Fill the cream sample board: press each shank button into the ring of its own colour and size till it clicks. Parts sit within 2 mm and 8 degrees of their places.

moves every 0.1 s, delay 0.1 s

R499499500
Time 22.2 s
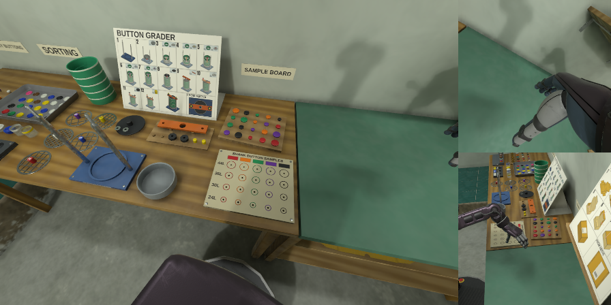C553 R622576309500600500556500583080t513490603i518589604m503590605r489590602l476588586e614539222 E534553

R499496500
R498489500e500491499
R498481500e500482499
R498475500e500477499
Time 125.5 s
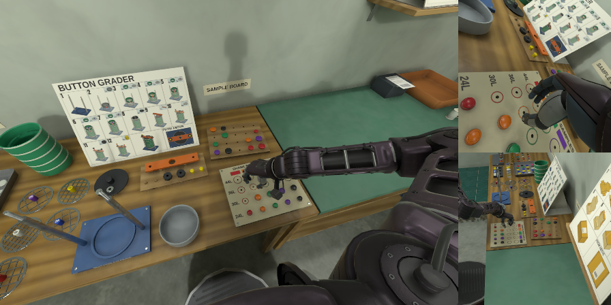C551 R523634325500600500423500564026t513520604i520559605m505560605r492534556l482533550e599561293 E480551

R507498556500521500500e485500517
R507499555501520499500e482500519
R506499555501520499500e480501520
R507500555501521500500e480501519
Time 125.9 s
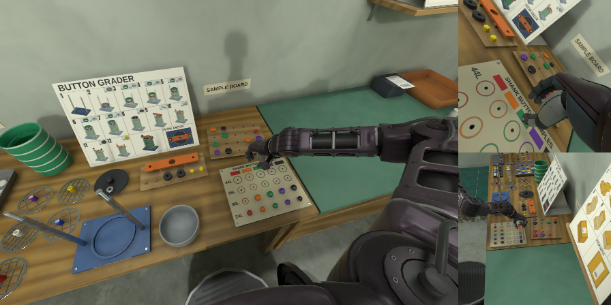C551 R526633347500600499444500583026t513520604i520559605m505560605r492534556l482533550e594561300 E480551

R507500556501521500500e477503520
R507499555501520500500
R507499556500521499500
R507501556500521499500
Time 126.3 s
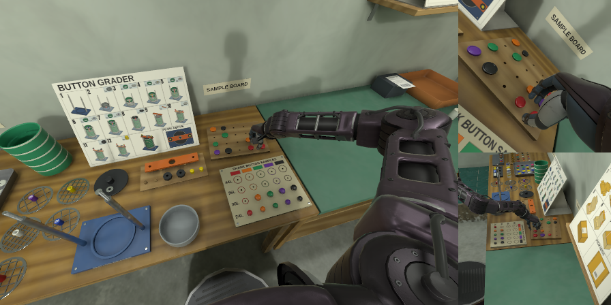C551 R529633368500600500468500595026t513520604i520559605m505560605r492534556l482533550e585562307 E480551

R506504552501520499500
R504507538501516500500
R503509523501512500500
R502506509501507499500
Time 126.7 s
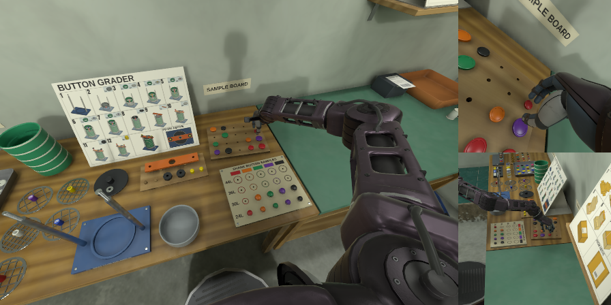C551 R532634388500600499494501600026t513520604i520559605m505560605r492534556l482533550e572565315 E480551

R501502502501503499500
hold
hold
hold
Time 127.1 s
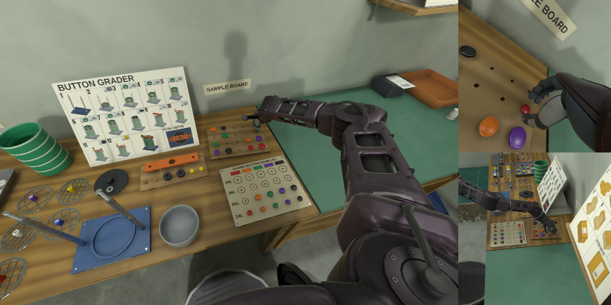C551 R532636391500600500501500600026t513520604i520559605m505560605r492534556l482533550e569566316 E480551

hold
hold
R499499498
hold
R500499498
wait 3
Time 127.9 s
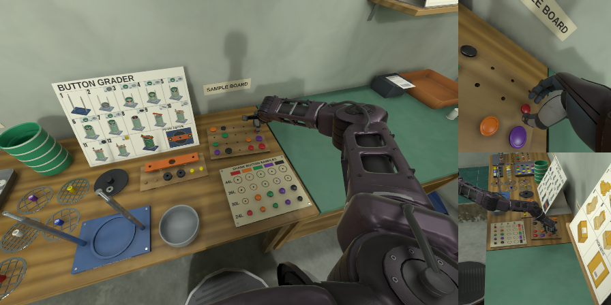C551 R532636391500600500501500600026t513520604i520559605m505560605r492534556l482533550e569566316 E480551

R499506499t500505500i500496500m500495500
R500512499
R500512498i500496500m500495500
Rt500504500i500496500m500494500
Rt500504500i500496500m500495500
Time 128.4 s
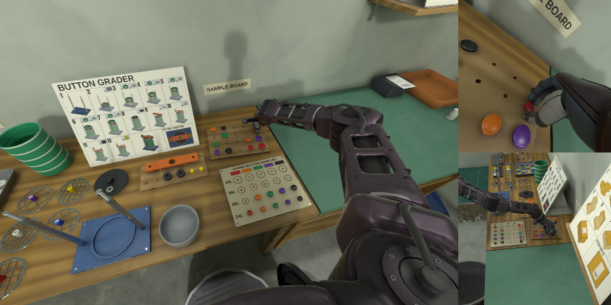C551 R533640391500600500501500600018t513524604i520555605m505555605r492534556l482533550e568568316 E480551

Rt500504500i500496500m500495500
Rt500499500i499495500m500499500
Rt500504499i499499500m500498499
R499501499t501509497i499498499m500496498r500500498l500500499
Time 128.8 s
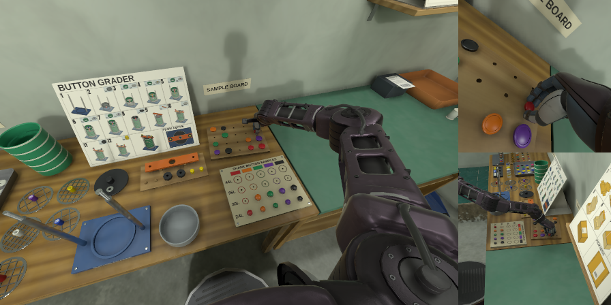C551 R533639391500600500501500600014t513525605i520552606m505551606r492534556l482533550e568568316 E480551

Rl501500498
Rt501510498i500497499r500500497
R499498499t501508498i499496499l501500498
R499492499
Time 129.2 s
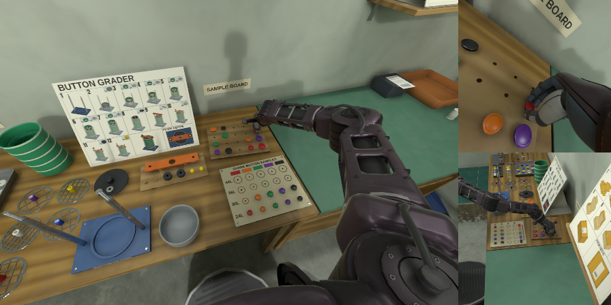C551 R533640391500600500501500600012t513527604i520552605m505551605r492534553l483533548e568568316 E480551

R499487497500497500500m500495499r500500498l500500498
R498483490500490500500e514487496
R496485477500484500500e524486490
R492487462500481500500t500508498m500496498r500500498l500501498e531488485
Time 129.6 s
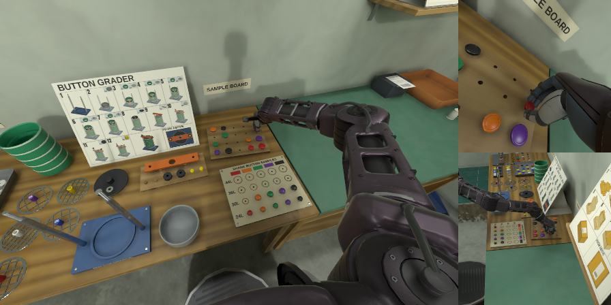C551 R532635388500600500492500600012t513526604i520553605m505551606r492534551l482533546e573565314 E480551

R490492451500480500500e533492482
R488495446500479500500e531494481
R488498444500479500500e528496481
R488500444499479500500i500496499r500501499l500501499e524497482
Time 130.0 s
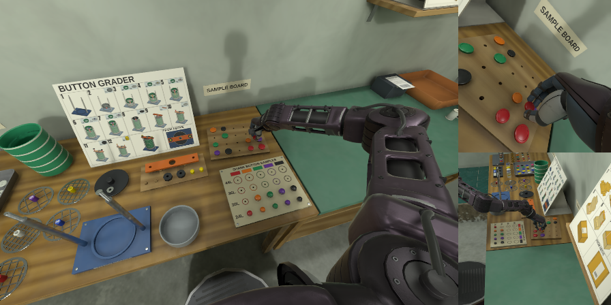C551 R529633373500600501469499595012t512526604i520552605m505551606r492534550l482534544e582563309 E480551

R488500444499479500500e521497483
R488500445499479500500e519496484
R489500445499479500500e516498485
R488500445499479500500r499501499e516498485
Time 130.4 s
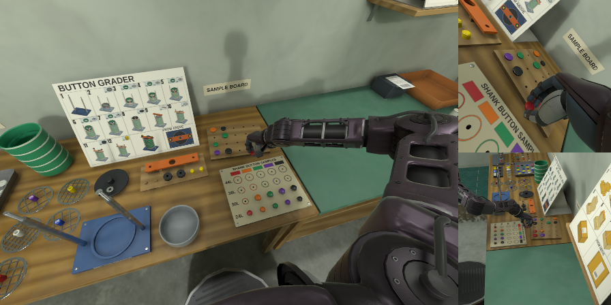C551 R524632349500600501441500581012t512526604i520552605m505551606r492534549l482535543e593561301 E480551

R488500444499479500500e512499487
R488500445500480501500e510500488
R488503445500480500500e508501491
R488507445499479500500
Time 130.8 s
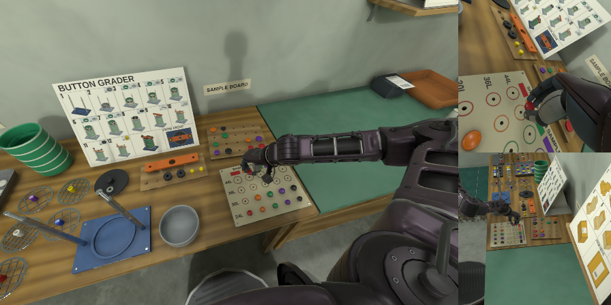C551 R520633328500600501421499562012t512526604i520552605m505551606r491535548l482535543e597561296 E480551

R490510453499480500500
R493511467499482500500
R496509482500487500500t501507498i499497499
R497505493500493500500t501505498r500500501l500499501
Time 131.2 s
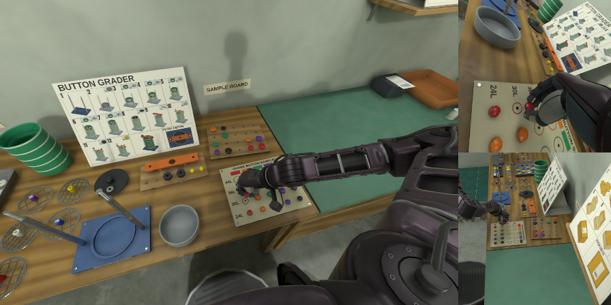C551 R517636313500600500409500542012t512526604i520552605m505551606r491535548l482535543e597562296 E480551

hold
R499500499t500506499m500497499r500500502l500499502
Ri500498499
hold
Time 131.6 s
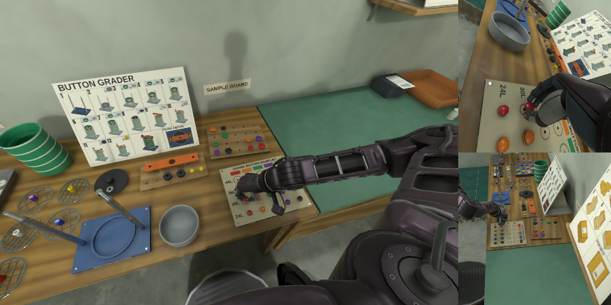C551 R516637311500600500407500536013t513526604i520552605m505551605r491535549l482534544e597563296 E480551

R499501500
R499503500
R499504500
R499505500
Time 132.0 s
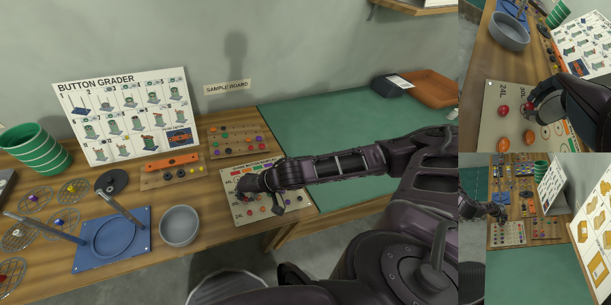C551 R516637311500600500407500537013t512526605i520552605m505551606r491535550l482534545e597563296 E480551

R500505499
R500505499
R499504499
hold
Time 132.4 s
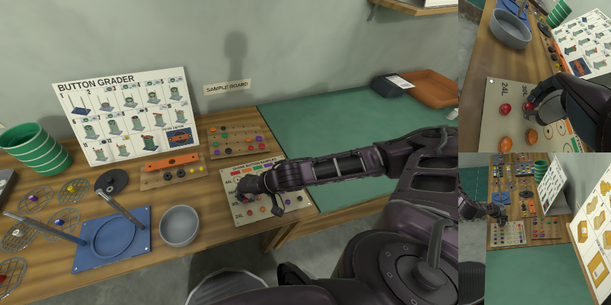C551 R516639311500600500407500537013t512526605i520552605m505551606r491535550l482534545e596564296 E480551

hold
hold
Rt501503499i500499500m500498499
Rt500501500i500499500m500499500
R499499500t500498500i500502500m500502500
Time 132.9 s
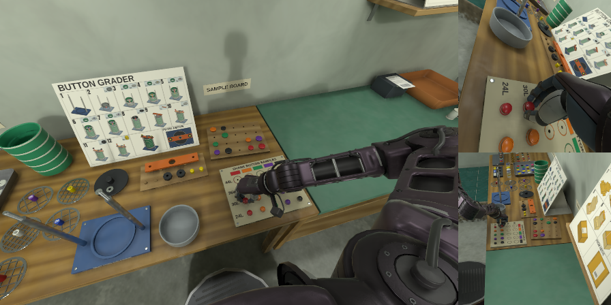C551 R516640311500600500407500537013t512526605i521553605m505551606r491535550l482534545e596564297 E480551

Rt500496500i500504500m500504500
Rt500491500i500510500m500511500r500500501l500500501
Ri500508500m500510499r500499502
Rt501495499i500504500m500506499r500498503l500500502
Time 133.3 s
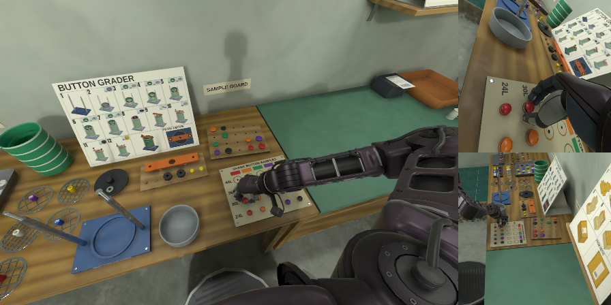C551 R516640311500600500407500537025t512520605i521559605m505558606r491535550l481534546e596564297 E480551

Rr500499504
Rr500499503
Ri499500500l501500501
R500498499r500500501l501500501
R500493499
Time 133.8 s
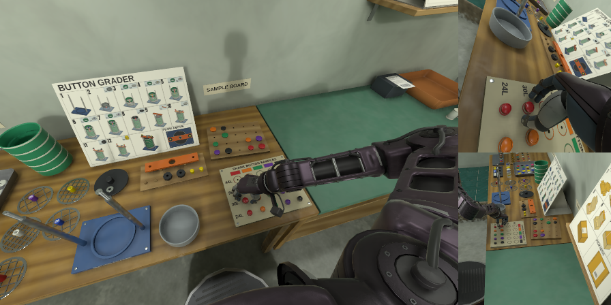C551 R516640311500600500407500537031t513517604i520561605m505562605r491533555l481534548e596564297 E480551

R495490501l500500501
R486492505
R482497507
R486502506
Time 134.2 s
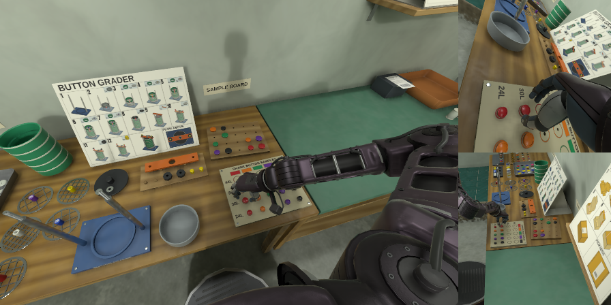C551 R514637312500600500407500537031t513517604i520561605m505562605r491534555l482534549e595563298 E480551

R493507504
R498513503
R499514502
Rt499502501
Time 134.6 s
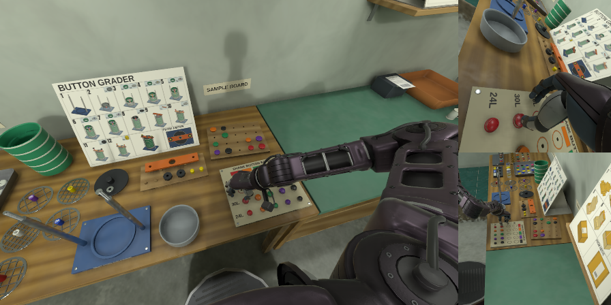C551 R510638314500600500407500537033t513515604i520561605m505562605r491534555l482534549e592565301 E480551

R501508501t500504501
R501496500
R501489499t500504501
R499489498
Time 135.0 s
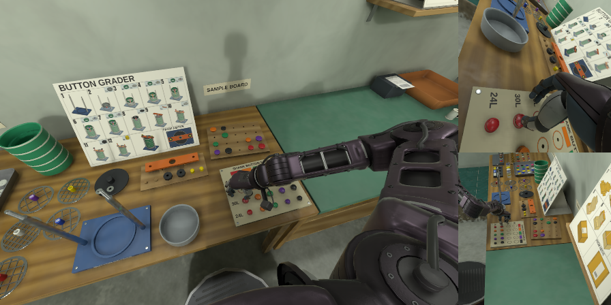C551 R511637314501600500407501537031t512518604i520561605m505562605r491534555l482534549e592564301 E480551

Rt500500501
R499498499t500499500
hold
R500499501
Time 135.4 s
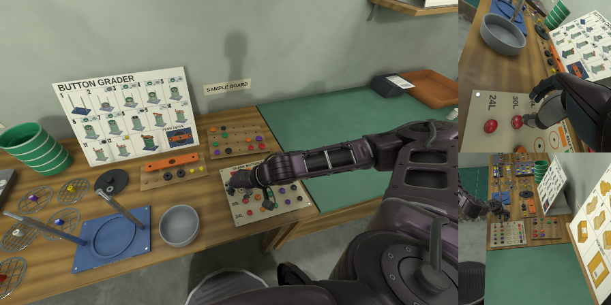C551 R511635314500600500407500537030t512518605i520561605m505562605r491534555l482534549e593563300 E480551

R498497509500506500500
R496495520500513500500e495498505
R493494531500518500500
R492494537500520500500
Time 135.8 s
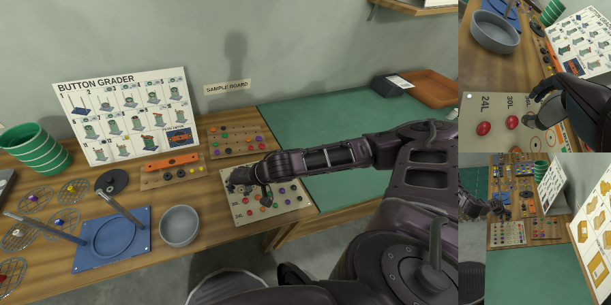C551 R510635317500600500410500544031t512518605i520561605m505562605r491534555l482534549e592563301 E480551

R492497540500521500500
R492499541500521500500
R492499541501520500500
R492499542501520500500e481503514
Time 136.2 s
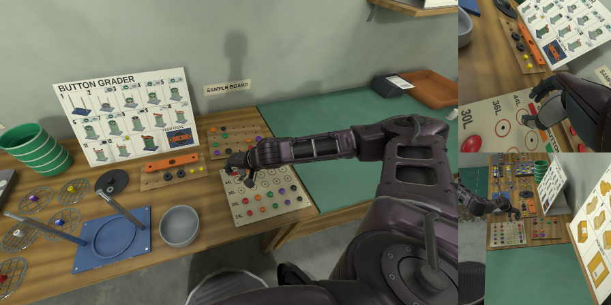C551 R507634332500600499425500566031t512518605i520561605m505562605r491534555l482534549e587565306 E480551

R492499542501521500500e478502515
R492500541500521500500
R492499541500521500500
R492500541501520500500
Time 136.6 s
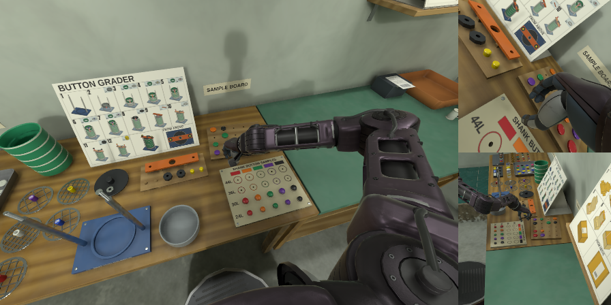C551 R504633351500600499450501586031t512518605i520561605m505562605r491534555l482534549e576566313 E480551

R492499541501520500500
R492499541501521500500
R492499540501521499500
R492500540501521499500e464502512
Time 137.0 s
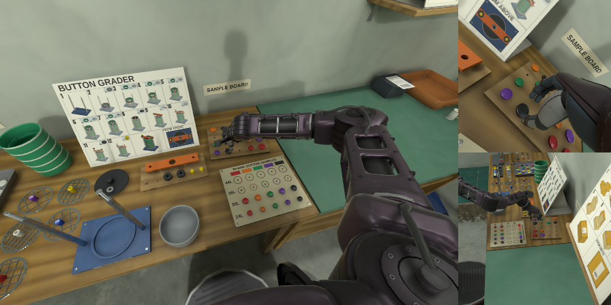C551 R502633365499600499472500596031t512518605i520561605m505562605r491534555l482534549e568568316 E480551

R491499541501520500500
R491499542501520500500
R492501541501520500500
R493504540501520499500
